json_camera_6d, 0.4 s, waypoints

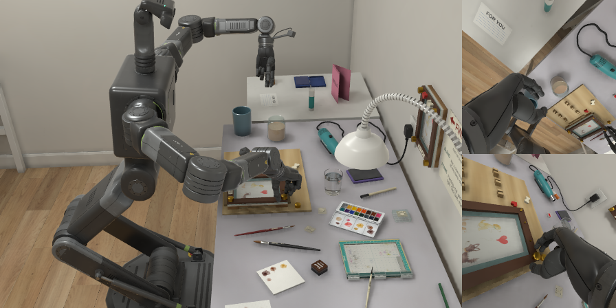R 171 131 1791, 5 85 53, 69 -41 60, 33, tips 15 23 125, 24 70 126, 7 71 125, -10 40 66, -22 39 59. L 148 -287 2184, -9 86 -49, -11 -50 -86, 23, tips 15 -27 124, 24 -66 125, 6 -66 125, -10 -40 66, -21 -39 59. Base. Camera 1117, -5 -85 -53
{"right": {"position": [0.171, 0.131, 1.791], "rotation": [-0.723, -0.332, 0.606, 0.689, -0.411, 0.597], "gripper": 0.033, "thumb": [0.015, 0.023, 0.125], "index": [0.024, 0.070, 0.126], "middle": [0.007, 0.071, 0.125], "ring": [-0.010, 0.040, 0.066], "little": [-0.022, 0.039, 0.059]}, "left": {"position": [0.148, -0.287, 2.184], "rotation": [0.990, 0.023, -0.142, -0.111, -0.502, -0.857], "gripper": 0.023, "thumb": [0.015, -0.027, 0.124], "index": [0.024, -0.066, 0.125], "middle": [0.006, -0.066, 0.125], "ring": [-0.010, -0.040, 0.066], "little": [-0.021, -0.039, 0.059]}, "base": [0.000, 0.000, 0.000]}

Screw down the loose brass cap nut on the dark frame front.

{"right": {"position": [0.171, 0.131, 1.791], "rotation": [-0.722, -0.333, 0.607, 0.690, -0.410, 0.596], "gripper": 0.019, "thumb": [0.015, 0.030, 0.125], "index": [0.024, 0.062, 0.126], "middle": [0.007, 0.064, 0.125], "ring": [-0.010, 0.040, 0.066], "little": [-0.021, 0.039, 0.059]}, "left": {"position": [0.148, -0.287, 2.184], "rotation": [0.990, 0.024, -0.142, -0.111, -0.503, -0.857], "gripper": 0.024, "thumb": [0.015, -0.027, 0.124], "index": [0.024, -0.066, 0.125], "middle": [0.006, -0.066, 0.125], "ring": [-0.010, -0.040, 0.066], "little": [-0.022, -0.039, 0.059]}, "base": [0.000, 0.000, 0.000]}
